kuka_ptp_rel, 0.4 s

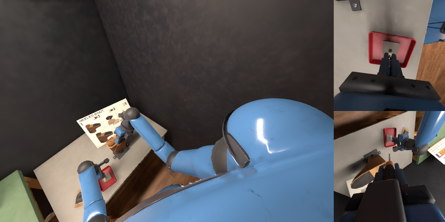R joints -20 18 106 30 -107 -162, 500 49 358, 6 54 -84, -28 82 50, 30. L joints 8 8 74 -1 -82 89, 475 271 72, 0 1 -100, -99 -12 0, 8. Torso joints 844. Base. Camera 97 -40 986, 56 -33 -76, -51 -86 0

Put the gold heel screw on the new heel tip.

R: PTP_REL {A1 -0.03, A2 -0.05, A3 0.14, A4 -0.01, A5 -0.04, A6 0.05}
R: GRIP(0.0)
L: PTP_REL {A1 7.55, A2 1.15, A3 3.47, A4 0.17, A5 -5.26, A6 -40.47}
L: GRIP(0.0)
